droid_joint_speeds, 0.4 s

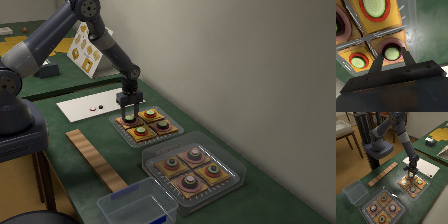R joints -3 60 81 0 39 95, 547 28 845, 0 0 -100, -100 3 0, 52. Torso joints 586. Base. Camera -27 -1044 1599, 51 69 -51, 83 -56 6

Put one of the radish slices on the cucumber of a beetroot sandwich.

[-0.07, -0.05, -0.10, 0.00, 0.16, 0.19, 0.65, 0.000, 0.000, 0.000, 0.000]
